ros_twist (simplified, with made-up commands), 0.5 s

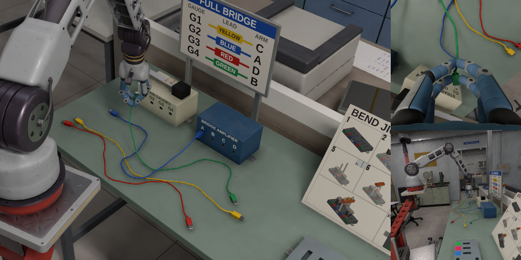R 711 74 124, 0 0 -100, -31 95 0, 0, tips 19 -4 148, 18 7 148, -18 11 146, -18 -13 146. Base. Camera -463 -612 1141, 71 28 -64, 42 -91 6

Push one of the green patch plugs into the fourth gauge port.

twist: {linear: {x: -0.022, y: -0.104, z: -0.029}, angular: {x: 0.00, y: 0.00, z: -0.73}}
gripper: {position: 0.000}
thumb: {thumb_x: 0.000, thumb_y: 0.000, thumb_z: 0.000}
index: {index_x: 0.000, index_y: 0.000, index_z: 0.000}
middle: {middle_x: 0.000, middle_y: 0.000, middle_z: 0.000}
ring: {ring_x: 0.000, ring_y: 0.000, ring_z: 0.000}
cmd_vel: {linear: {x: 0.000, y: 0.000}, angular: {z: 0.000}}
